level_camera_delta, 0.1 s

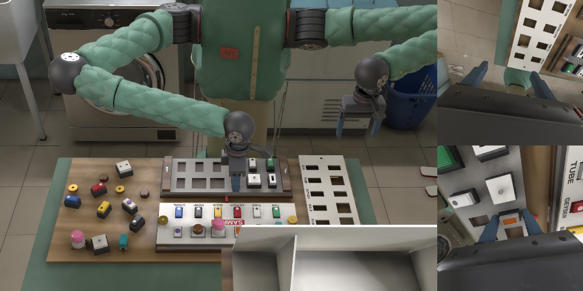R 69 1185 1119, 0 100 0, 2 0 -100, 51. L 414 1050 1187, 0 100 0, -100 0 -2, 90. Base. Camera 1232, 1 68 73, 100 -2 0

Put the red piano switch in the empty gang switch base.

R500491501500500500500 L500500500 B500500500
